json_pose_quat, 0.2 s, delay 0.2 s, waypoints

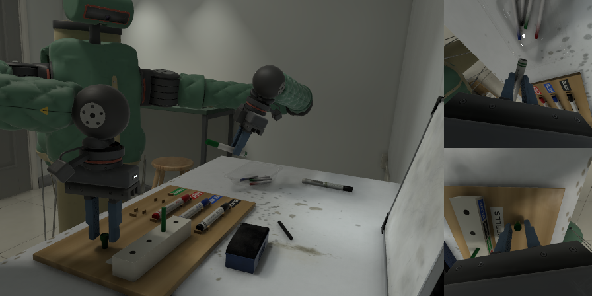R 793 -88 41, 0 0 -100, -61 -79 0, 26. L 546 310 111, -23 -30 -93, 97 -16 -19, 15. Base. Camera 1359 -171 320, -86 46 -22, 46 89 5
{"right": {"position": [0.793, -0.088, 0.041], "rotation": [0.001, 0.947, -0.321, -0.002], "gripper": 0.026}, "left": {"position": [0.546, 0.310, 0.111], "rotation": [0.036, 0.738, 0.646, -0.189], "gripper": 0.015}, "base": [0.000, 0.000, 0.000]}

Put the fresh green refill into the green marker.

{"right": {"position": [0.792, -0.088, 0.042], "rotation": [0.000, 0.947, -0.321, -0.001]}, "left": {"position": [0.598, 0.220, 0.126], "rotation": [0.015, 0.887, 0.457, 0.063], "gripper": 0.000}, "base": [0.000, 0.000, 0.002]}
